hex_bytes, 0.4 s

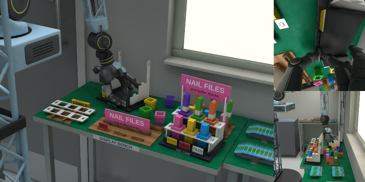R -51 781 1660, 31 95 3, 63 -23 75, 1, tips 0 -13 176, 30 100 173, 0 11 179, -30 101 174. Camera 1605, 1 41 91, 100 -2 0

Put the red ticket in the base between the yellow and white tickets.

800800800800800800E9D8007D37FE8008EC76880083F7F48008F6756
